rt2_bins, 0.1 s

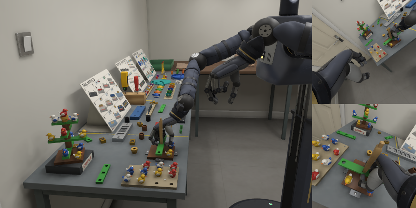R 595 85 836, 6 36 -93, 98 -19 -1, 12, tips 18 28 106, 17 66 108, 6 45 62, -10 43 56, -22 42 51. L 419 370 1132, -1 0 -100, -96 29 1, 28, tips 14 -25 125, 23 -68 125, 6 -68 125, -10 -40 66, -21 -39 60. Base. Camera 651 1128 1374, -4 -95 -31, -100 5 -3

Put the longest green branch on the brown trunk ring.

0 128 128 128 128 128 128 210 128 127 128 128 129 128 128 128 128 128 128 128 128 128 128 128 128 128 128 128 128 181 128 128 128 128 128 128 128 128 128 128 128 128 128 128 128 128 128 128
